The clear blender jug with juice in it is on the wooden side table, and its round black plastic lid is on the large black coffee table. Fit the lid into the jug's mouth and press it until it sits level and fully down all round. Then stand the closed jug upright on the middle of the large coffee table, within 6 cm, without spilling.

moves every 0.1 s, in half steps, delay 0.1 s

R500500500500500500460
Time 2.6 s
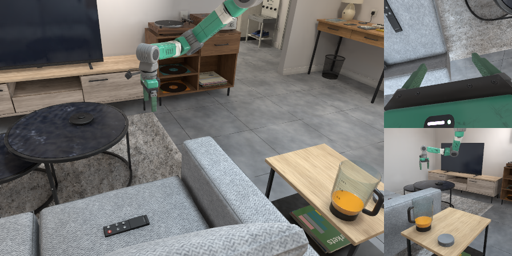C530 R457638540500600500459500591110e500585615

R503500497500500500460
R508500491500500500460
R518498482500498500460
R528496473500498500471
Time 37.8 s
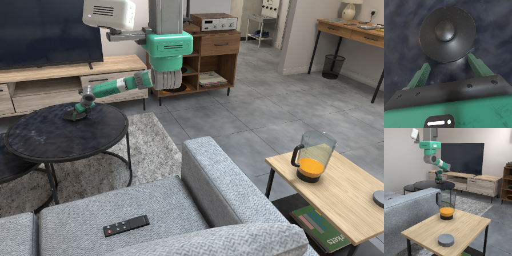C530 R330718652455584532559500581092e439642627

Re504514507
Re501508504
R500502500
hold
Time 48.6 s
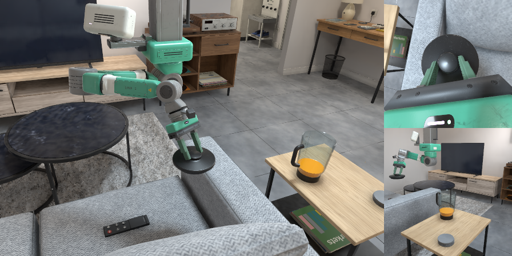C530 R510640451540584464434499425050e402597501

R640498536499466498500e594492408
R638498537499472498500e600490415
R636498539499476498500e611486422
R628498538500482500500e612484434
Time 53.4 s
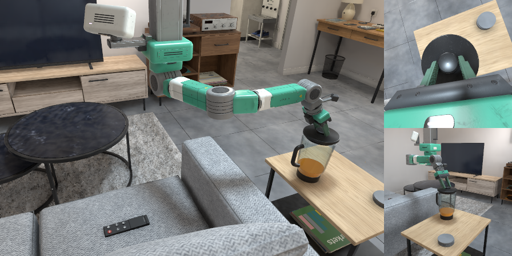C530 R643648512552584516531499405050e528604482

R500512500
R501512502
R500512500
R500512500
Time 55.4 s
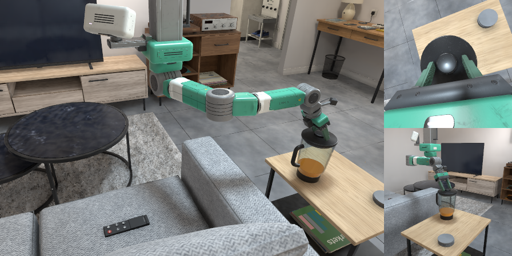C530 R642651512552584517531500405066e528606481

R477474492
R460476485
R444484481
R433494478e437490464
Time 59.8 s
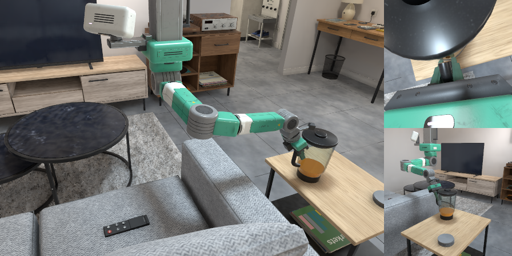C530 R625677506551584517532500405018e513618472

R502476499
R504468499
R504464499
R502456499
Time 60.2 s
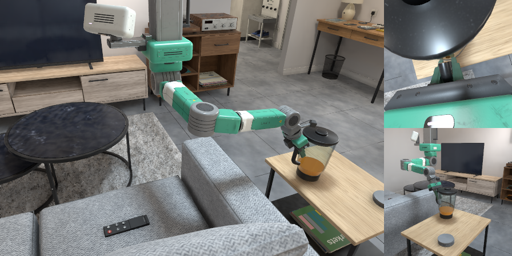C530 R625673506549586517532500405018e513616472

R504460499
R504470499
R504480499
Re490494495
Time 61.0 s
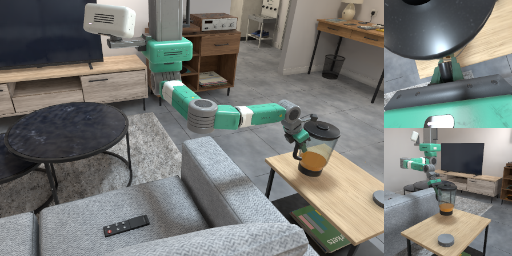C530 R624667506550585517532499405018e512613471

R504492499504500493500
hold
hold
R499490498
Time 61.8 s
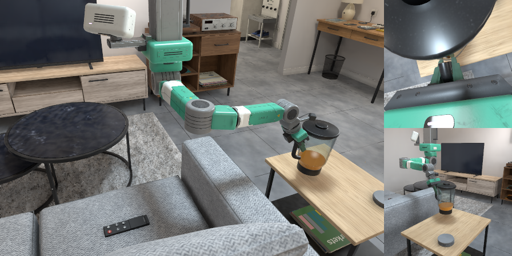C530 R622665505551584518532500405018e510613470

R447458474500504494500e444474481
R435452469500506494500
R423446464502508493500
R405442455503512495500
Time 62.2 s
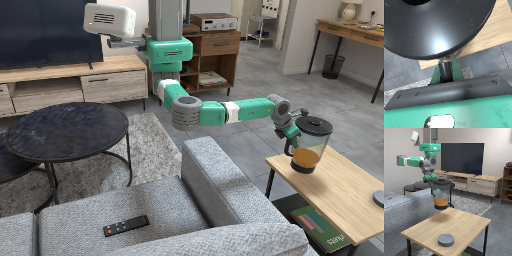C530 R610658500552584516530499405018e499608466

R391444447503518495500e380468487
R378446440503524495500
R368450434502530493500
R362460428501536496500e349476519
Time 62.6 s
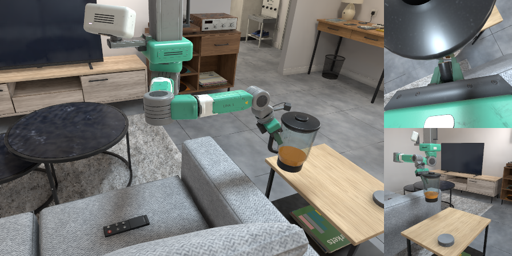C530 R588648490554584510517500401018e476602463

R362472426501540496500e351476531
R361480424503542495500e350484544
R359486424502542493500e354498555
R355492426501544496500e359508568
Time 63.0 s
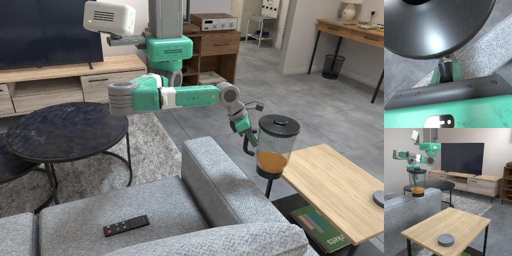C530 R557644474554584493486501401018e439597471

R355492430501544496500e367508580
R351494433501544496500e373512591
R350492437500544494500e381512599
R347492440498546494500e392514607
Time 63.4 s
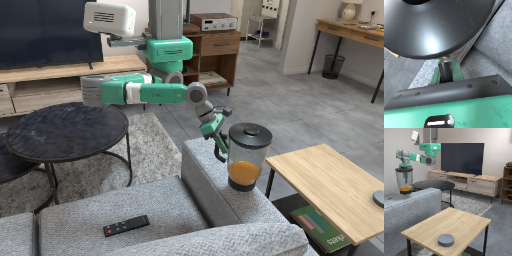C530 R528643461549584478457501410018e414598487

R346494445498544494500e406514613
R346496449498544494500e418516618
R342496452498544494500e428520619
R340496459497546497500e439520620
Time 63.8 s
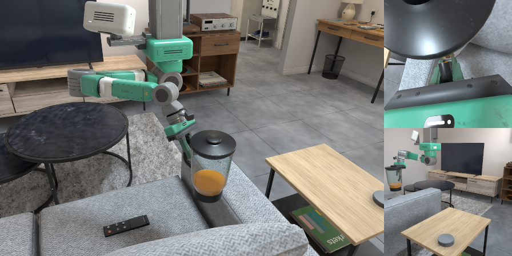C530 R502643452542584467435502424018e400599503

R338496466497546497500
R338498479497546497500
R336498489497544497500e464520625
R336502502495544497500e473518629
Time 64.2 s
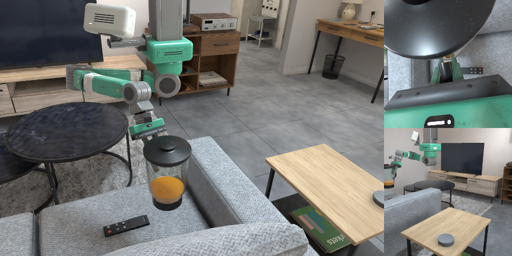C530 R471643446529585456415502447018e389603525

R336504515495544497500e482516632
R339506528495544497500e492520629
R338508539498546499500
R344508552496546499500
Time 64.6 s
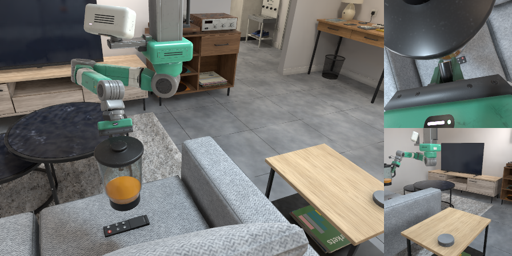C530 R439646450515585450403502475018e385605550

R349508561496544499500
R356510569496544499500e523522629
R358510577496544499500e532516624
R361512587496546501500
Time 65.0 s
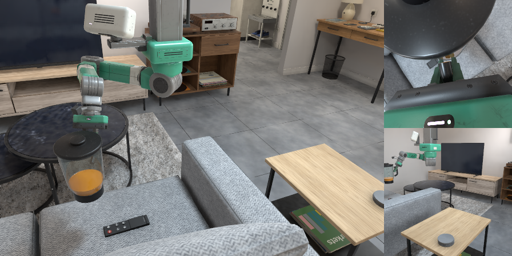C530 R410649462499586448400502505018e387608573

R367512595496544501500
R373514602496544501500e550524608
R380514610496544501500e556522605
R389516618497544503500
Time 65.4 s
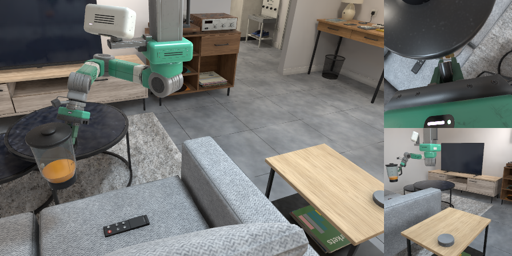C530 R384652481483586451406502535018e395612593

R396516622497544503500
R404518628496544501500
R410516635497544503500
R418518641497544503500e580512583
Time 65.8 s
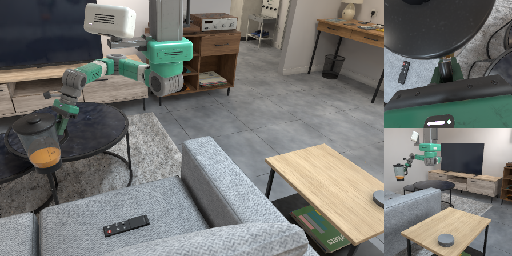C530 R365657506470586460421501562018e406616610

R428518644497544503500e583506578
R435518648497544503500e583512570
R440520651499544504500e580520560
R446520651500544506500e578520552
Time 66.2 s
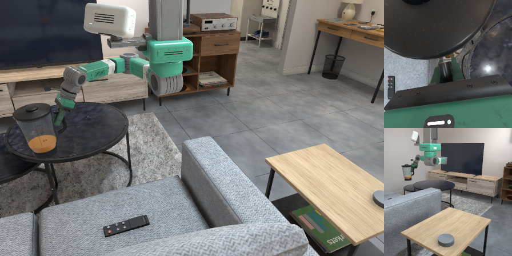C530 R351662534459586471443501582018e420618623

R453520653499544504500e579522548
R462522655499544504500e577522542
R466520656499542504500e576518538
R471524658500540506500e572520531
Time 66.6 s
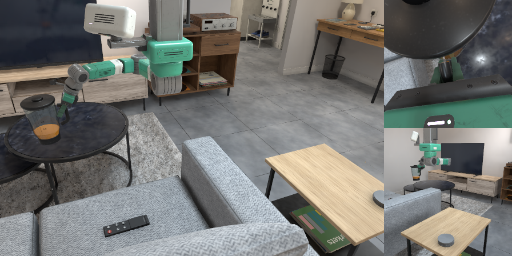C530 R342667565452586486471500596018e433621631

R477524657499536504500e569518528
R484524659502534506500e570516525
R489524655502528506500e562518519
R491528648502522506500e559518516
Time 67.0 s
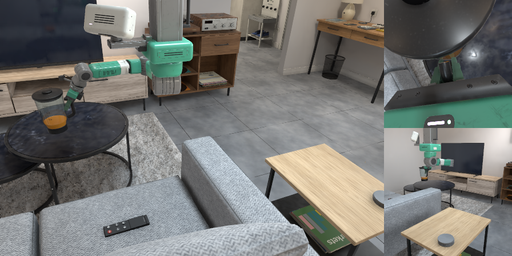C530 R338674600449586499497499600018e446625636

R494532635501516504500e549522511
R493534619502512506500e542526507
R493536604502508506500e532526503
R493538581e525524501
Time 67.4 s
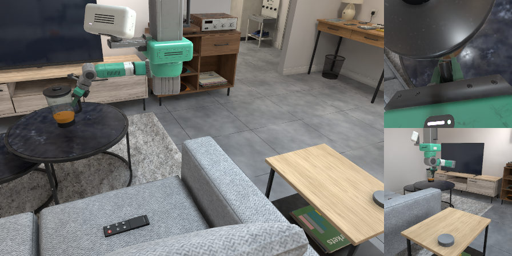C530 R337681621449586503505499600018e451628637

R494536564501502504500e518522499
R494532543e516524497
R496530528e514520498
R496522514e516514499
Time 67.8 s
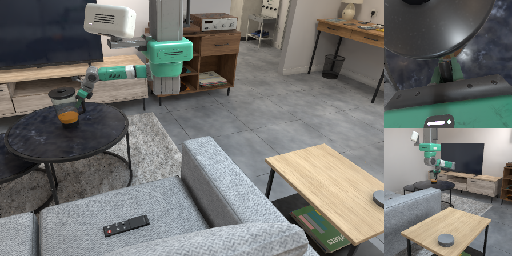C530 R337691633450586504506499600018e452633636

R496512507e515510500
R497504503e515510500
R497504503500500508500e515506502
R499504502e511504501
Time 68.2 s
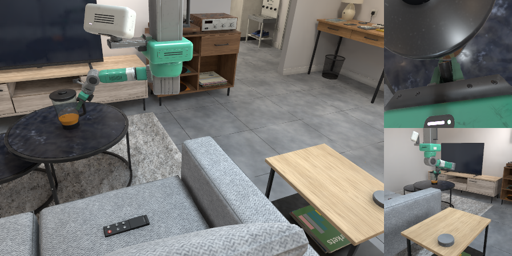C530 R336693634448585504506499600018e452634636

Re506504500
R498500501e502502499
Re500500500
hold
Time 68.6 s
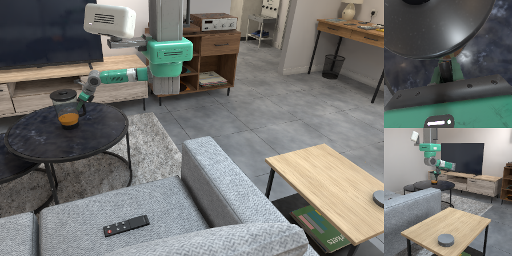C530 R336694635446584504506500600018e454635636

R500500500
hold
hold
R500494500501500498500
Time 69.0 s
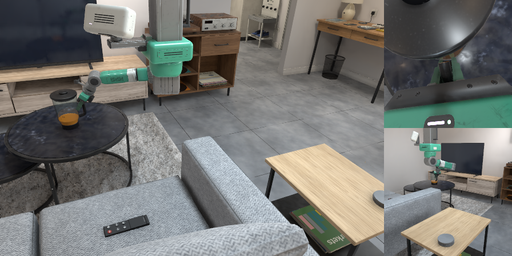C530 R336694634446584504506500600018e454635636

hold
hold
hold
hold
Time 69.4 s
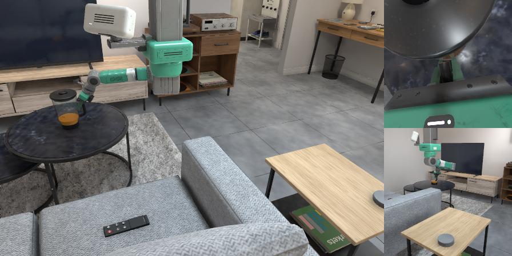C530 R336694634447585504506499600018e453635636

R500494500501500498500
hold
hold
hold
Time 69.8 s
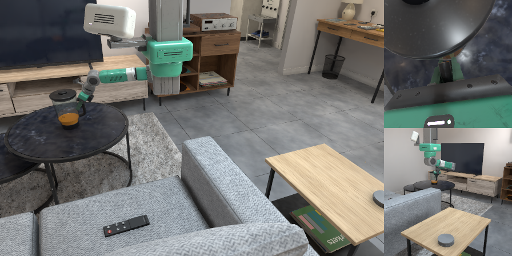C530 R336694634448585504506499600018e453634636

hold
R501502502499500502532
hold
hold
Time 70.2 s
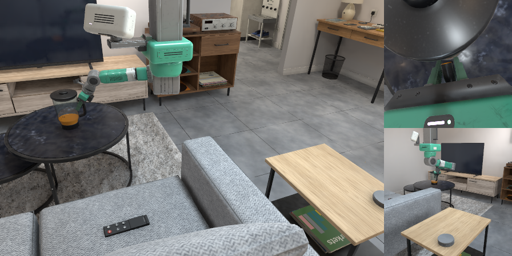C530 R336694635447585504506499600039e453635636

hold
hold
R502500499501500502500
R506494500499500504500
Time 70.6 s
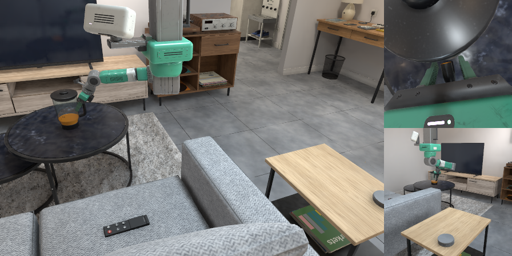C530 R336694634447585504506499600050e453635636

R515484500
R523470500
R527456500
R533444499
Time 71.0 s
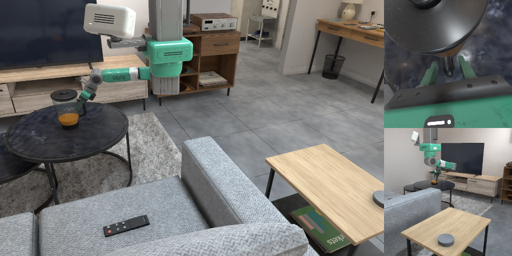C530 R339690634445584504506500600050e457634637

R539436499e539462514
R539430497
R535434498
R530442497
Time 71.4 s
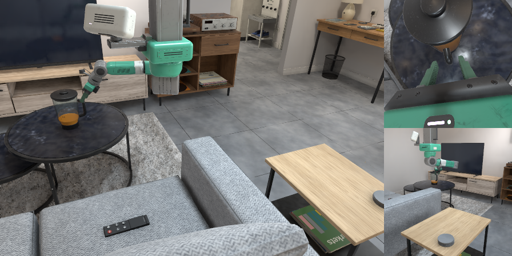C530 R347677634445584504506500600050e464628640

R525454499
R518464499
R510476499
R506486498
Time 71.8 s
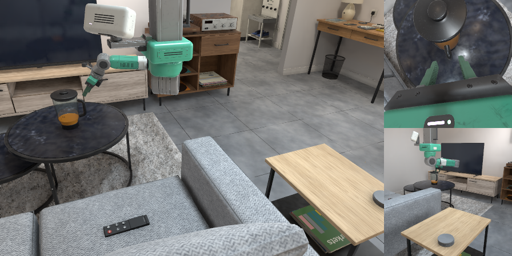C530 R351668634445584504506500600050e469624641

hold
hold
hold
hold
